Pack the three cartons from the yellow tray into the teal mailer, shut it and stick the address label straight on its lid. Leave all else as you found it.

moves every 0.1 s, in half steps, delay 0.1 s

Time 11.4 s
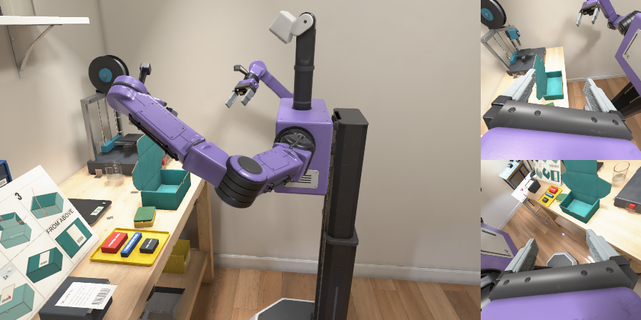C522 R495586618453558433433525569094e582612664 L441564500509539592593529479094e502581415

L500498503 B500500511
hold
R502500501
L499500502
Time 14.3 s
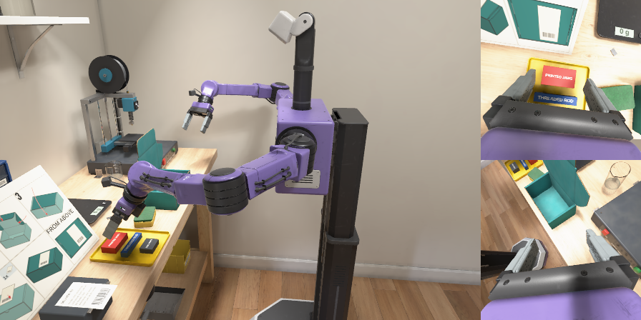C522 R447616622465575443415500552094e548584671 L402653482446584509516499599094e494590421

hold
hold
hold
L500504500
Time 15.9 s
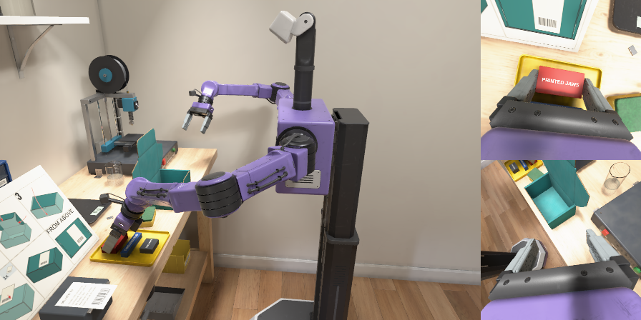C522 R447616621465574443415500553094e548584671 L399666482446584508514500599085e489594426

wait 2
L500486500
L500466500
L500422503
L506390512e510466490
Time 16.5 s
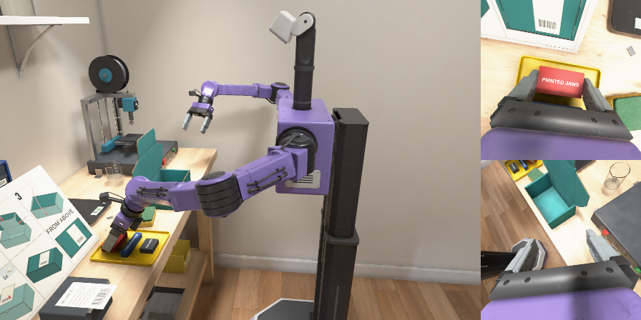C522 R447617621465574443415500553094e548584671 L398664482446584508514500599084e489594426

L521376543e501464498
Re500502500 L538390577e489464512
L554428616
L562464639
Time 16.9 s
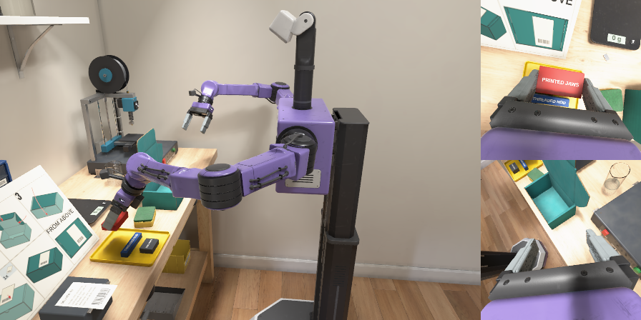C522 R447616621465574443415500553094e548584671 L401645488446584508514500599084e490588425

L561490654500498500500
L557500659
L549502660500498500500
L541502661
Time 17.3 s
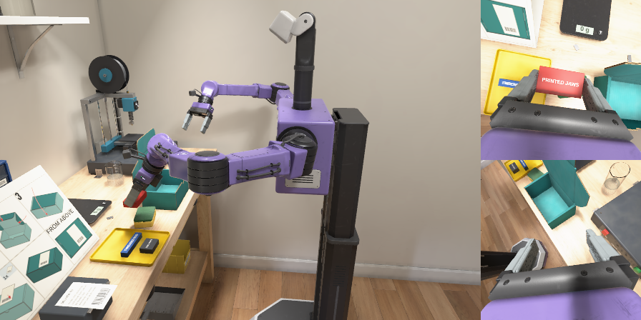C522 R447617622465574443415500553094e548584671 L411641513446584507513500599084e481584436

L530502663
L522502663
L514502657500500500500
L509500643e478512635
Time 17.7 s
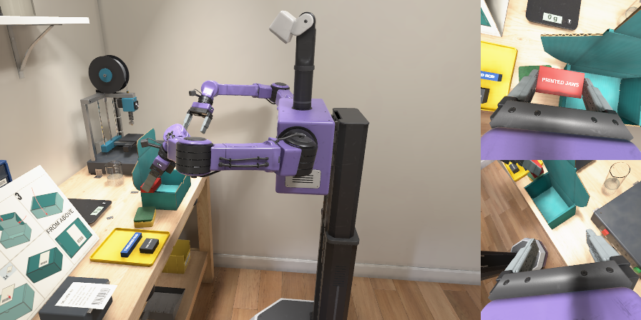C522 R447616621465574443415500553094e548584671 L417642540446584507513500599084e471582457

L505500608
L504498570502500501500
L501498533
hold
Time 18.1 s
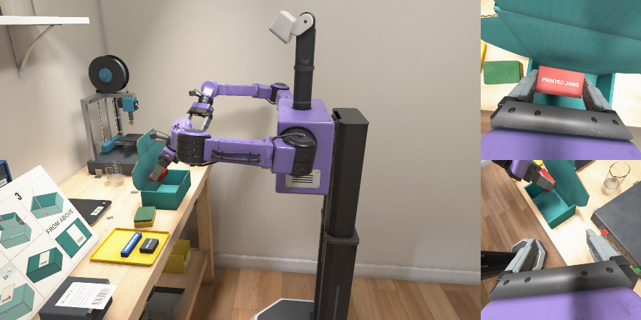C522 R447617622465574443415500553094e548584671 L419642561446584506512501599084e469584477

hold
L498500499
hold
hold
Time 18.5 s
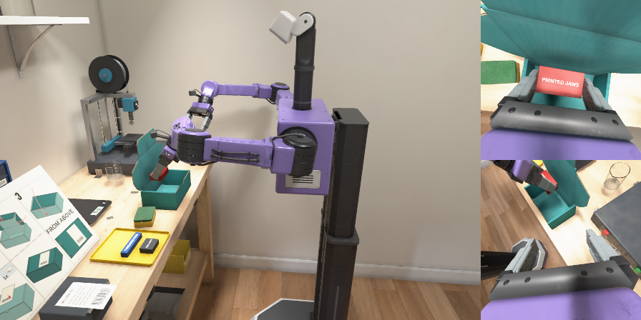C522 R447616621465574443415500553094e548584671 L419642563446584507512500599084e469584478

hold
hold
L500498497
hold
hold
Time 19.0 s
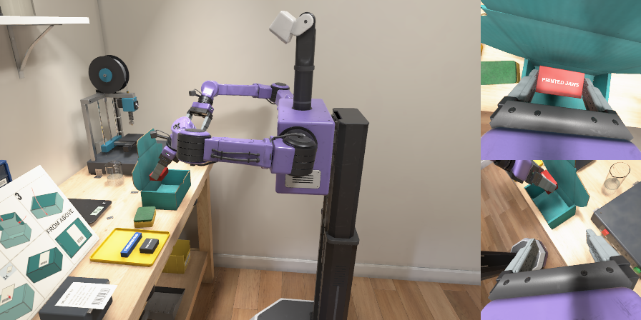C522 R447616622465574443415500553094e548585671 L419642562446584507512500599084e469584478

L500500500
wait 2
L494504501500498500500
L488512503
L483534503
L485556504
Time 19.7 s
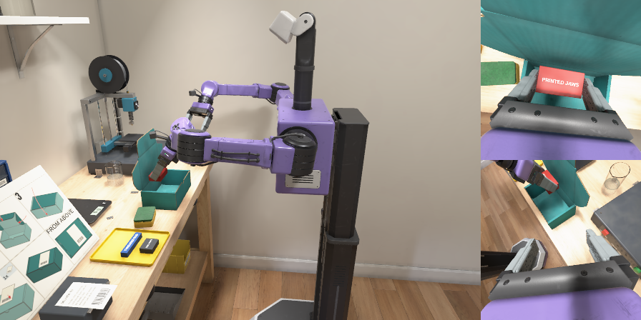C522 R447616621465574443415500553094e548585671 L417643563446584506511500599084e469584479

L492580501
L497590500
L500590500
L500580500
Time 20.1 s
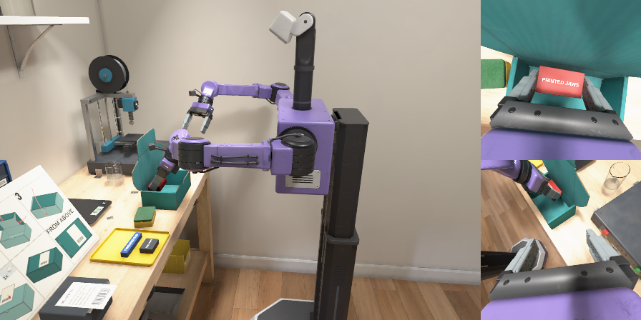C522 R447617622465574443415500553094e548585671 L416656563446584506511500599084e469591481

L500558500
L501534498500500500508
L501514498
L501506498
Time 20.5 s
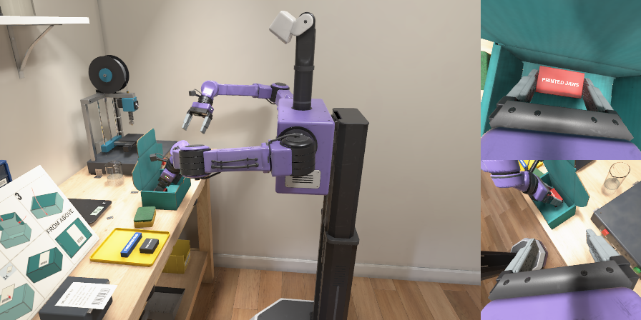C522 R447617622465574443415500553094e548584671 L416666563446584506511500599092e469597482

hold
L500500500
hold
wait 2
L500484500
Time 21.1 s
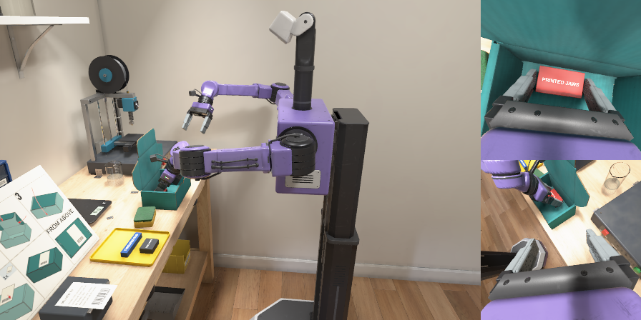C522 R447617622465574443415500553094e548585671 L416666563446584506511500599092e469597482

L503462500
L511420498
L521388495500502500500
L525390486500506500500
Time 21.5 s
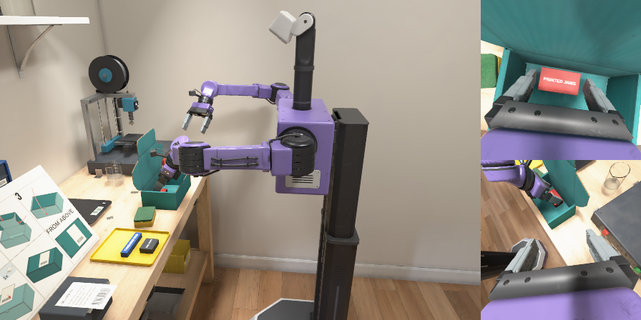C522 R447617622465574443415500553094e548585671 L417658563446584506511500599092e469594481

L527416470498516499500
L523456435497536498500
L517480399495556496460
L514496369494572495460
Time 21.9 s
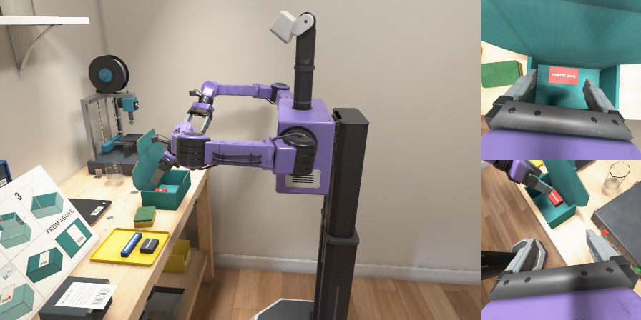C522 R448617622465574443415500553094e548585671 L421645557447584512524501597091e469585472

L513502353495582494460
L509504348495586494500
L504506349495588494500
L494508349494588495500e579516385
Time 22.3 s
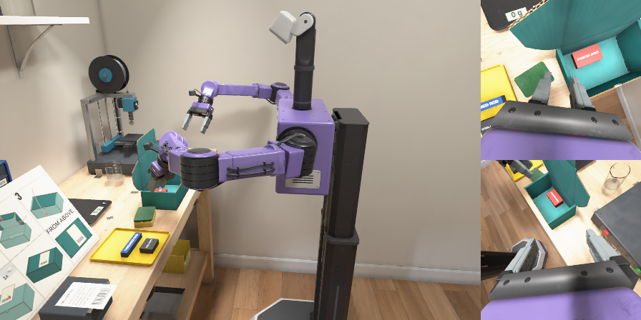C522 R447616621465574443415500553094e548585671 L423645532461587531566503575038e477586443

L485512348494588495500e568518414
L476518346494586495500e549520444
L472522346495586494500
L468530350495584494500
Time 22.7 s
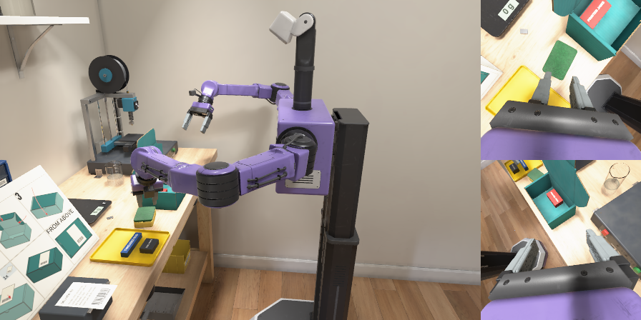C522 R447616621465574443415500553094e548585671 L420647507482589542594503533038e489588426

L467532362495580494500
L474528397495562496500
L482522433497540498500
L492512467497520500500
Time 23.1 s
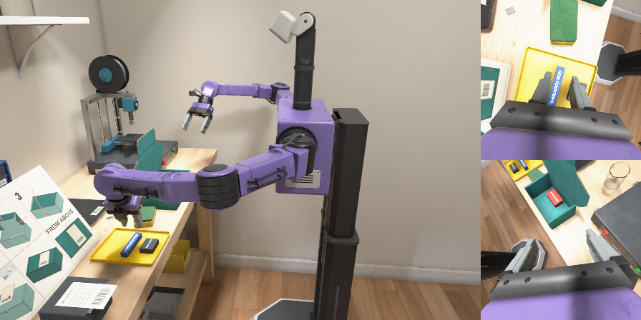C522 R447617621465574443415500553094e548584671 L415652485504590543600500491038e489590426

hold
hold
hold
hold
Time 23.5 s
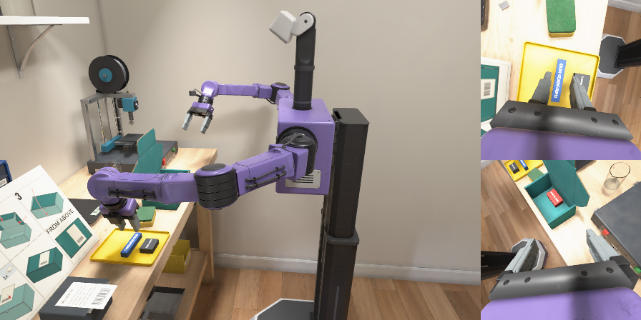C522 R447616621465574443415500553094e548584671 L414653482506591542599500486038e487590427

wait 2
L500504500
L499512502
L500532507
L500548510
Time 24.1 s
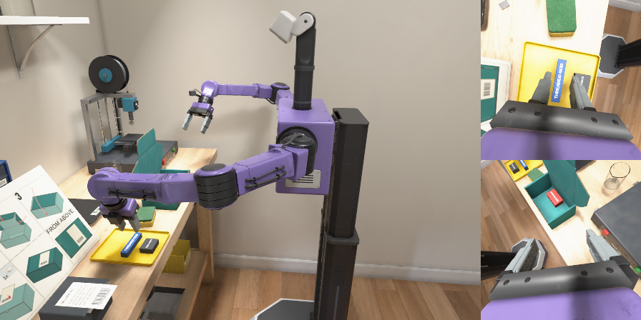C522 R447616621465574443415500553094e548584671 L414654482506591542599500486038e487590427

L502560514
L501560513500500500497
L500548510
L501530506500500500497
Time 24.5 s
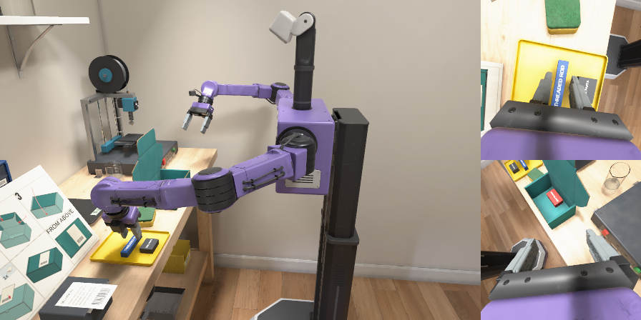C522 R447616621465574443415500553094e548584671 L414663484506591542599500486035e486593429

L502514504
L502504501500500500497
hold
L500500500500500500497
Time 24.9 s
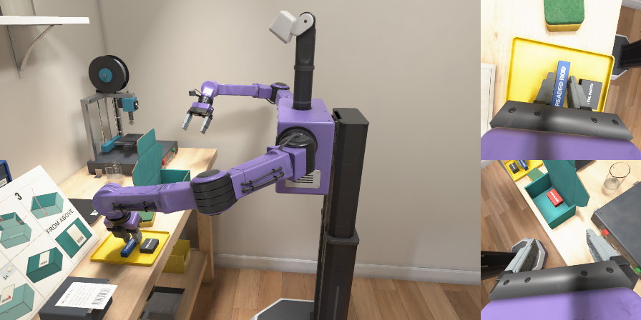C522 R447616621465574443415500553094e548584671 L414666485506591542599500486029e485595430

hold
L500500500500500500497
hold
L500500500500500500497
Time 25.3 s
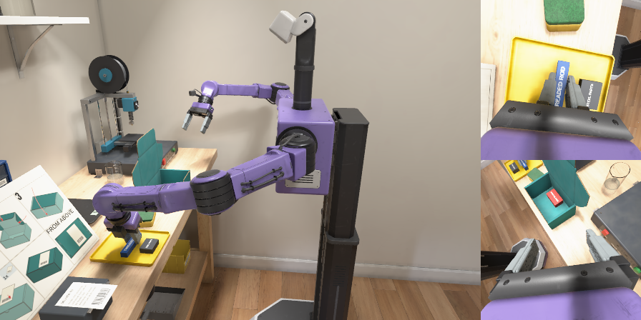C522 R447616621465574443415500553094e548584671 L414667485506591542599500486023e485595430

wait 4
L500490500
L500476500
L502438501
L502400507
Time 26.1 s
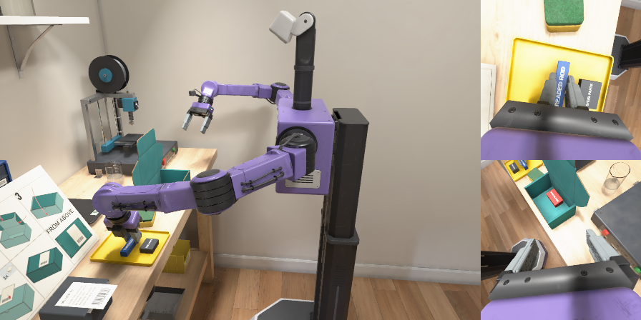C522 R447617621465574443415500553094e548584671 L414665485506591542599500486021e485594430

L509378531
L517380565
L528414604500500500500
L534452634
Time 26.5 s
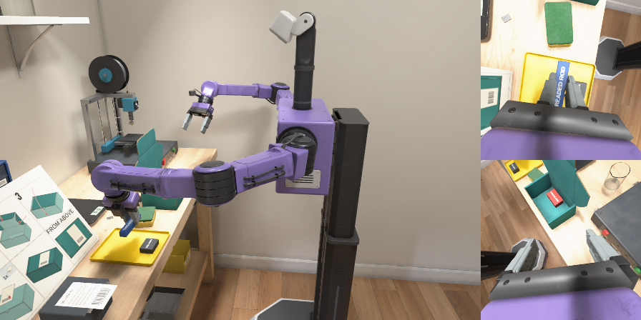C522 R447616621465574443415500553094e548584671 L415647489506591542599500486021e486587428

L538484652500498500500
L540498658
L542502660e460504562
L543502661e457510573
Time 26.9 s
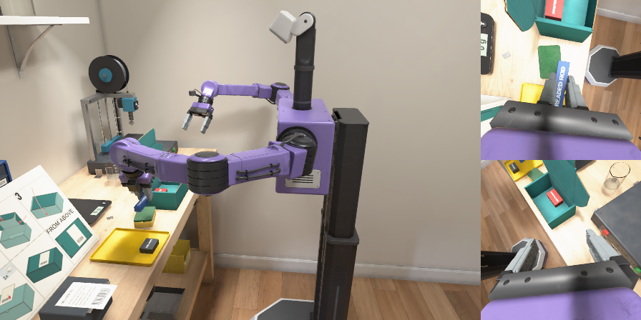C522 R447617622465574443415500553094e548584671 L421641513506591541599500487021e481585435

L543502661502498501500e456506584
L542500660e459504589
L541502654
L538502644501498498500
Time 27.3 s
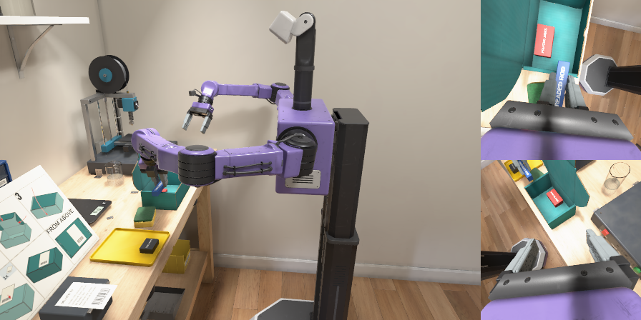C522 R447616621465574443415500553094e548584671 L429642541505591541599500487021e474585449

L529502613
L519502576
L510500537502498501500
L503500512
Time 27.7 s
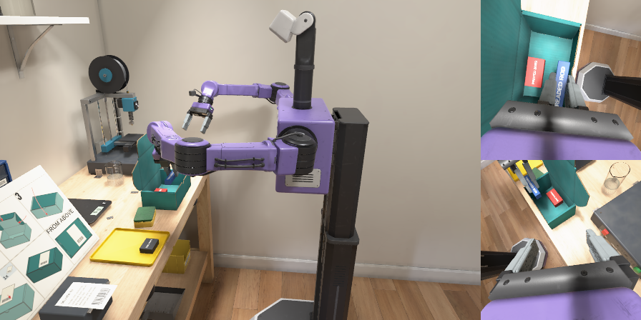C522 R447617622465574443415500553094e548584671 L435642562506591541599499488021e470586464

hold
hold
hold
L492506501
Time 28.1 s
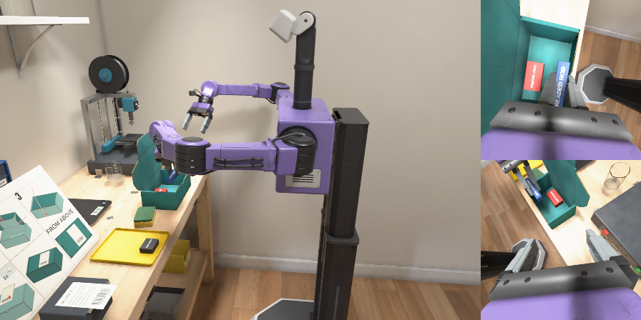C522 R447616621465574443415500553094e548584671 L435642563505591542599500489021e469586465

L484514501500502500500
L481534499
L484556498
L490580500
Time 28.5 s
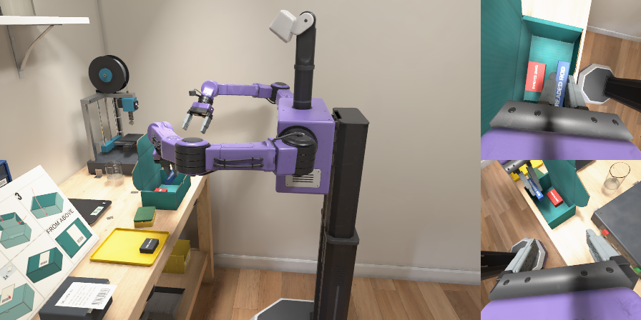C522 R447616622465574443415500553094e548584671 L433644563505591542599500488021e469587466

L496592499
L498592499
L498580499
L500558500
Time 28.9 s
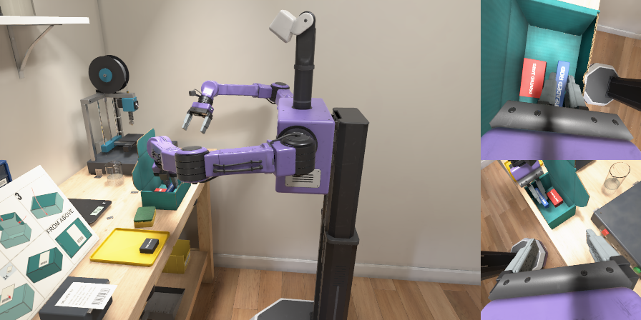C522 R447617622465574443415500553094e548584671 L432659563506591542599500488021e469594468

L500536500500500500508
hold
hold
hold
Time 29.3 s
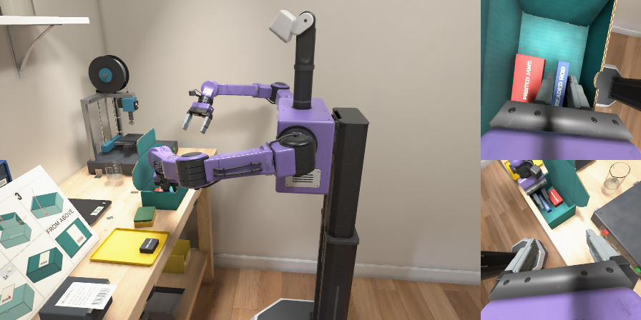C522 R447616622465574443415500553094e548584671 L432667563506591542599500488029e469598469

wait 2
L500484500
L500464500
L500422500
L501390498
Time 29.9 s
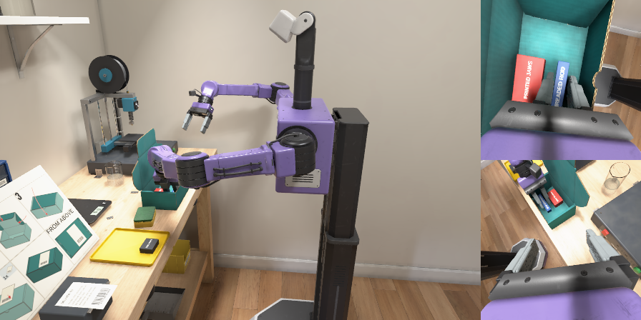C522 R447617622465574443415500553094e548584671 L432664563506591542599500488029e469597469

L500388490499494502500
L502414474500486500500
L500452438500468500500
L498478402500448500540
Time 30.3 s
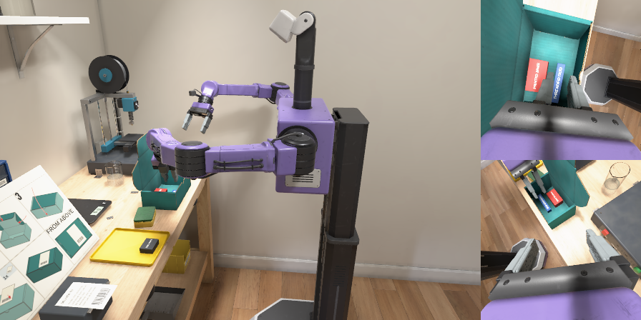C522 R447617622465574443415500553094e548584671 L432647562504591542600500491029e469588465

L496494366500430500540
L497500349500422500525
L498502340501418498500
L499504338501416498500
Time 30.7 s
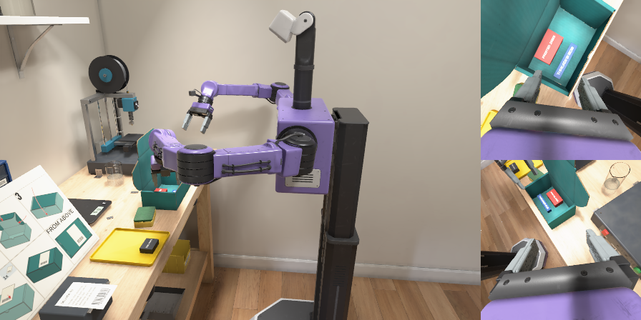C522 R447617621465574443415500553094e548584671 L431645542488591541596501526072e475585446

L499508338498414499500
L499512336498414499500
L500518334498416499500e587514415
L500524334498416499500
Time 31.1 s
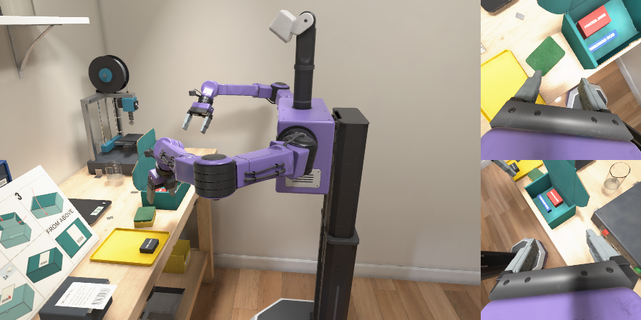C522 R447616622465574443415500553094e548584671 L431645515470590531572500569072e489584426

L501530340498418499500
L503534351498424499500
L502530385498442499500
L501522424498462499500
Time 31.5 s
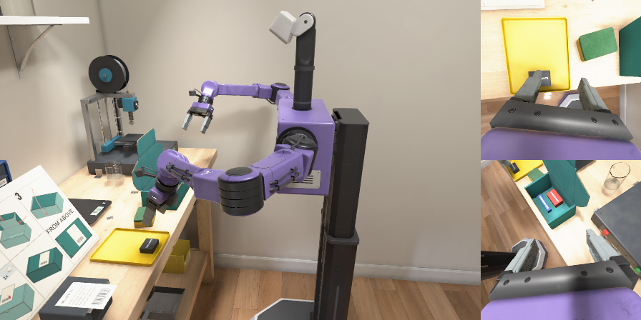C522 R447616621465574443415500553094e548585671 L431650488460590514532499595072e503587414

L500512463
L499508484497492500500
hold
hold
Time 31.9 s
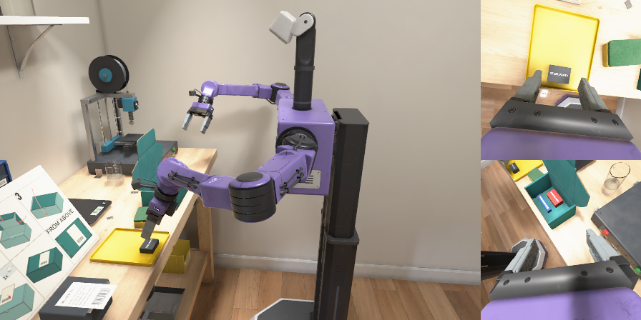C522 R447616621465574443415500553094e548585671 L431653478458591507515500599072e508589412

hold
L500504500
L497512500
L493530500
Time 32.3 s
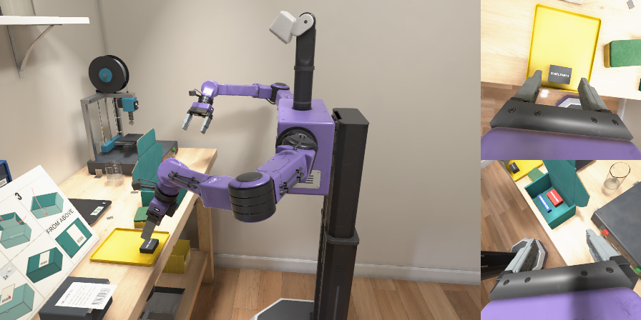C522 R447616621465574443415500553094e548585671 L431653478458591506515500599072e508589412

L487546501
L486558499501498498500
L486562499500498500497
L490548500
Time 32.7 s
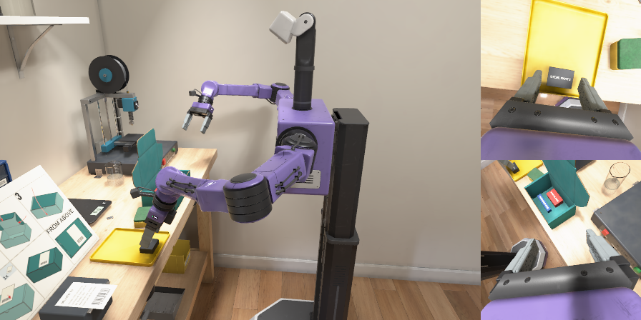C522 R447616621465574443415500553094e548585671 L429661478458591506514500599072e505590413

L494532501500500500497
hold
L500504500500500500497
L500500500
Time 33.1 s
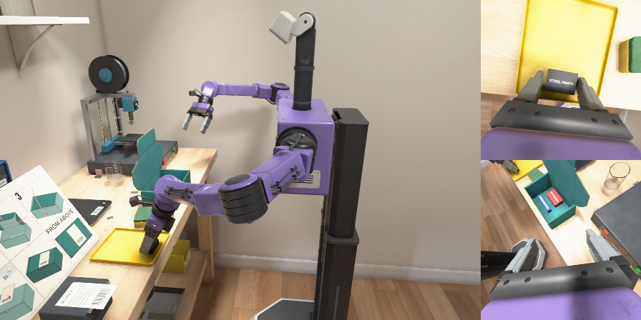C522 R447616621465574443415500553094e548585671 L428666478458591506514500599063e503591414

L500500500500500500497
hold
L500500500500500500497
hold
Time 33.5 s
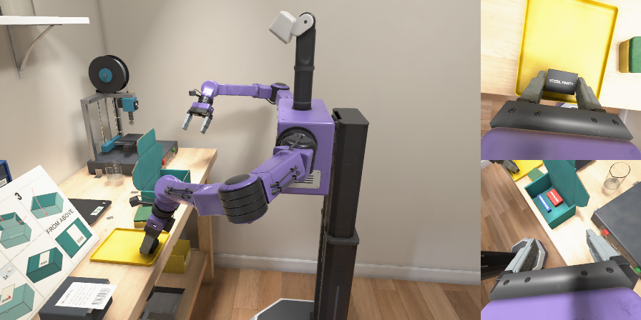C522 R447616621465574443415500553094e548585671 L428667478458591506514500599057e503591414

L500500500500500500497
hold
L500500500500500500497
hold
L500496500
L500484500
L500462500
L501422506502502501500
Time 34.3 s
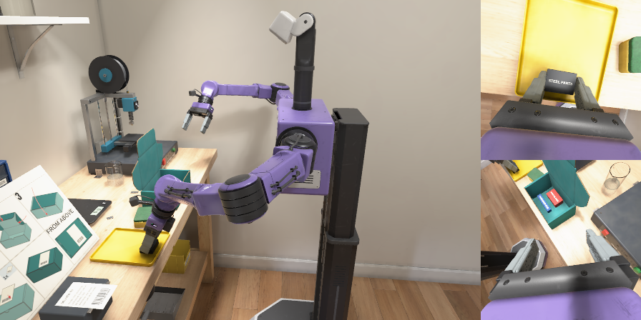C522 R447617621465574443415500553094e548585671 L427666478458591506514500599055e503591414

L501386516500508500500
L501376553500522500500
L503392594500540500500e465472524
L504432637500556500500e438476544
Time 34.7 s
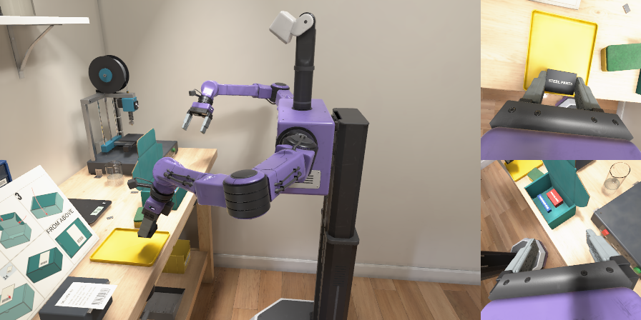C522 R447616621465574443415500553094e548585671 L428650480458591508518500598055e504587413

L505468660500568500500e421486561
L505492672500572500500
L509500678500576500500
L510502679500576500500
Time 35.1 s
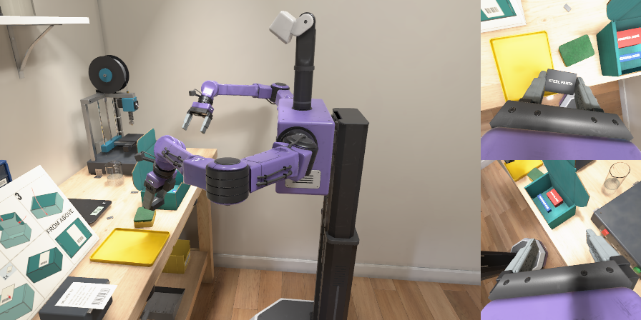C522 R447616622465574443415500553094e548584671 L428641505464591521552500585055e492583423

L510502679502576501500
L510502679503576500500
L510502676503576500500
L510502676503576500500
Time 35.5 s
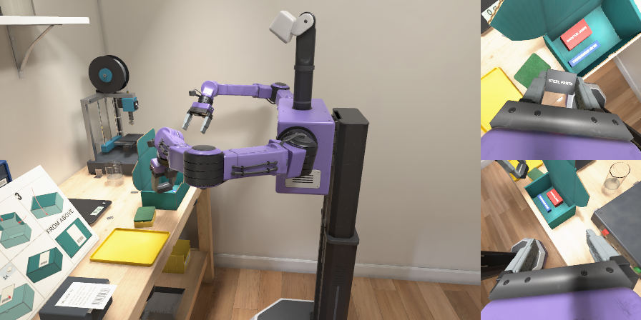C522 R447616621465574443415500553094e548584671 L430642536477591535584500555055e478582441

L510502673502576501500
L512502667502572501500
L511502654502568501500
L509500616502552501500
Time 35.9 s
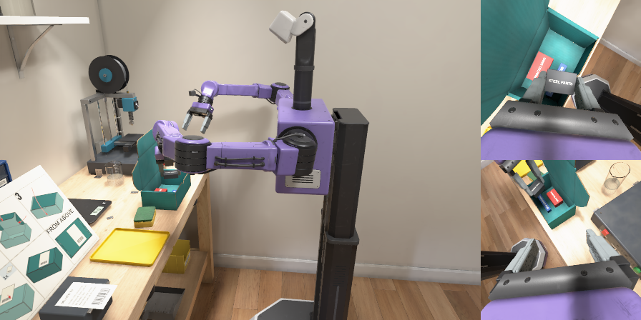C522 R447617621465574443415500553094e548584671 L432642565495591541599500513055e469584466

L506500576502534501500
L501500536
hold
hold
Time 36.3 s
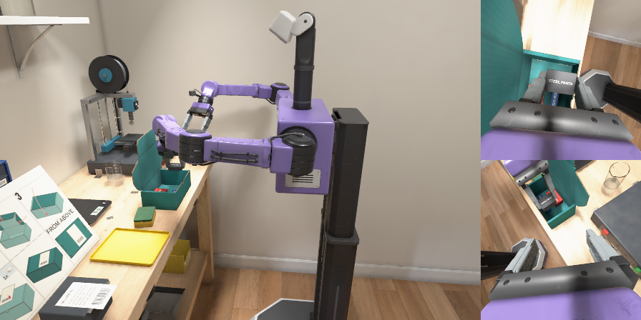C522 R447617622465574443415500553094e548584671 L434642581505591541599500488055e469586484

hold
hold
L492506501
L484514501
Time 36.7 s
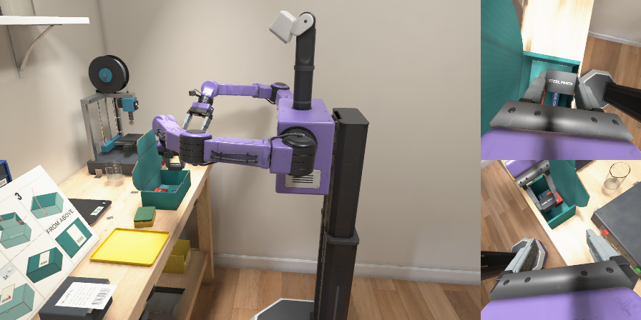C522 R447617621465574443415500553094e548584671 L434642582505591542599500488055e469586484

L482534501
L484556501
L492580501
L494592501
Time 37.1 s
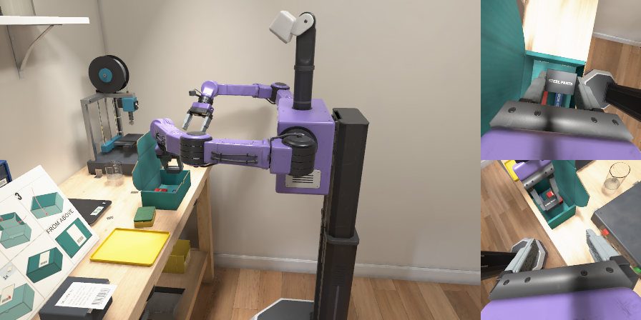C522 R447616621465574443415500553094e548584671 L431647582505591542599500488055e469589486

L500592500
L500580500
L501558498
L500536500502500501508
